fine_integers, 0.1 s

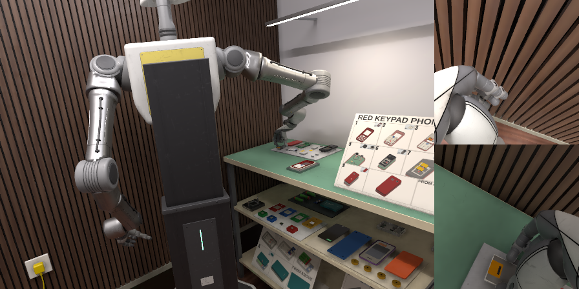R 428 -591 869, -4 12 -99, 95 31 0, 16, tips 16 28 123, 17 75 124, 7 47 80, -11 44 71. L 168 250 623, 36 -67 -66, -63 -69 36, 104, tips 9 10 133, 25 -112 135, 6 -113 135, -11 -113 131. Base. Camera -1014 68 1319, 95 -18 -25, -22 -97 -11
42788,-59058,86873,-17850,-24582,-1117,1647,1591,2789,12265,1728,7455,12366,693,4657,8006,-1073,4371,7125,16846,24961,62272,23200,-6991,7835,10370,877,992,13309,2488,-11245,13485,644,-11259,13530,-1136,-11327,13128,0,0,0

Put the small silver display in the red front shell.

42838,-59060,87006,-17848,-24577,-1116,120,1590,3338,12068,1831,6901,12154,693,4656,7607,-1073,4370,6877,16857,24952,62277,23207,-6997,7840,10370,877,990,13309,2490,-11247,13484,646,-11254,13532,-1137,-11330,13126,6,-26,1
